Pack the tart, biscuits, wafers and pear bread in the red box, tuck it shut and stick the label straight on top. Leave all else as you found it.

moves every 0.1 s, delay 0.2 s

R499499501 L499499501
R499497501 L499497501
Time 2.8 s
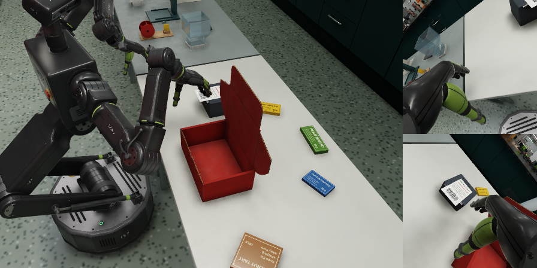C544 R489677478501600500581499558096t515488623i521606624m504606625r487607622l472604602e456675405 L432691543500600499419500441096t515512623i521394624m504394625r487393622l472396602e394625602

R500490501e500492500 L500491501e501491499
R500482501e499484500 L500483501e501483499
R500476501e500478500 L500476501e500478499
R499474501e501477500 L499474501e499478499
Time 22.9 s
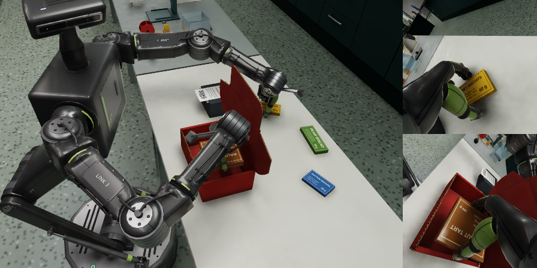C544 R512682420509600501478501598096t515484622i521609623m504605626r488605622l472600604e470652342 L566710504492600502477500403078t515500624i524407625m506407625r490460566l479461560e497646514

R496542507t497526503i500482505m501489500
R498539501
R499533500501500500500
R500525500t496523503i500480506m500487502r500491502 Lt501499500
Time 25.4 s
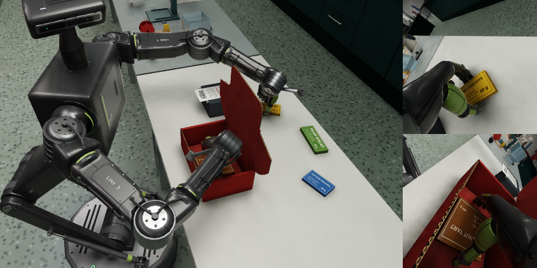C544 R509709429508600503469500595096t515476616i521618617m504618618r487619614l471615595e472664346 L566710504492600502477500403055t515490624i524419625m506422625r490460566l479461560e497646514

Li500505500
Lt501491500i500503500m500503500r500500499l500500499
Lt501482499i499507500m500507499r500500497l500500497
Lt502476497i499510499m500510498l501500497
R500491501 L499495500i499510499r500500497
R500478501 L499482500t502478496i499512498m500513497r500500497l501499498
R499464501 L498465501l500500498
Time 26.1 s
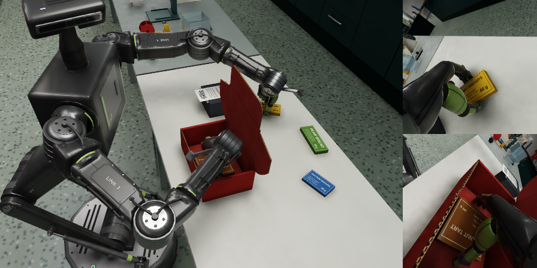C544 R509709429508600503469500595096t515476616i521618617m504618618r487619614l471615595e472664346 L566710504492600502477500403050t515486624i523421625m506422625r490460563l479461557e497646514

R498453500e505475500 L497452501r500500497l500500498
R499450495500503500500 L488451499500502500500t501478496l500500498
R502453487500508500500 L472460498500505500500r500499497l500499498
R504466479500513501500 L459474497500507500500e485473539
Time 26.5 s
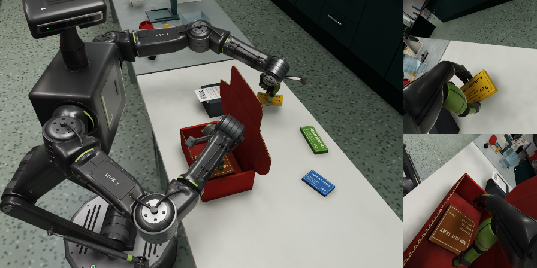C544 R509692429509600503470500595096t515476616i521618617m504618618r487619614l471615595e473658346 L565695504492600502476500403050t515487624i523422625m506423625r490460560l479460554e496639516

R506480473500517501500 L451483497499509500500r500499498l500499498e483476539
R506491471500519502500 L448489496499510501500e481475533
R506495470500519501500 L446492496500510501500e481479529
R506496470500518501500 L447492495500510501500t500477496r499499499l500499499e481479523
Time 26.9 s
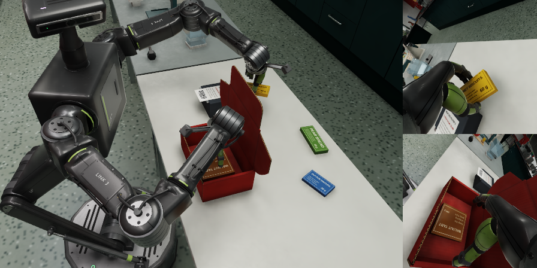C544 R511680419508600502491499600096t515476616i521618617m504618618r487619614l471615595e469650340 L547685503493600503465500406050t515487624i523422625m506423625r490459557l478459552e490627531

R506496470501518501500 L447492496499510501500e481480519
R507496471501519501500 L446492496499509501500e481483518
R506496471500519501500 L446492496500510501500e483486516
R506496471500519501500 L447492495500510501500e482481511
